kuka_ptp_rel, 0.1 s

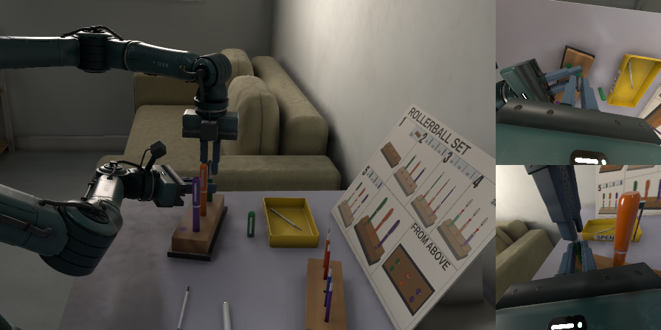R joints 55 -7 -94 73 -24 -72 -85, 550 158 79, 96 18 -19, 19 -98 1, 13. L joints 86 29 -87 75 -94 90 -60, 552 159 121, 0 0 -100, 96 -29 0, 11. Torso joints 324. Base. Camera 353 -808 548, 26 88 -39, 96 -26 5

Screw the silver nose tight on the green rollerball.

R: GRIP(0.4)
L: PTP_REL {A1 0.09, A2 -0.12, A3 -0.16, A4 -0.18, A5 0.10, A6 0.03, A7 -11.80}
L: GRIP(0.0)
